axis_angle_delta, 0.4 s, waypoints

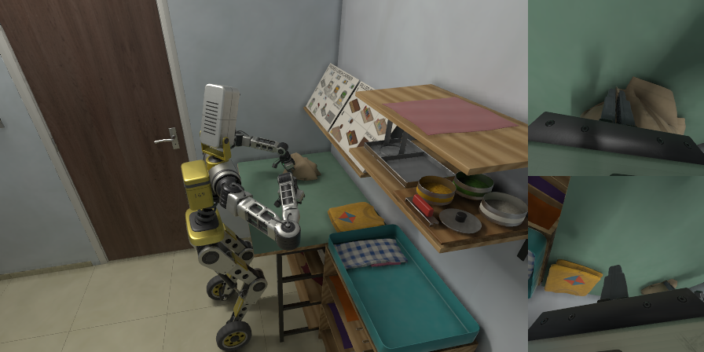R 354 -160 942, 33 27 -90, -64 76 0, 0. L 517 286 803, 25 -4 -97, 2 100 -3, 4. Base. Camera -101 -1217 1826, 24 81 -53, 95 -31 -5

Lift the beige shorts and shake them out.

right position: 0.0 0.0 0.0; rotation: -0.15 -0.58 0.80 1.9
left position: 0.0 0.0 0.5; rotation: -0.96 -0.28 -0.01 0.3; gripper: 0.0
base: 0.0 0.0 0.0
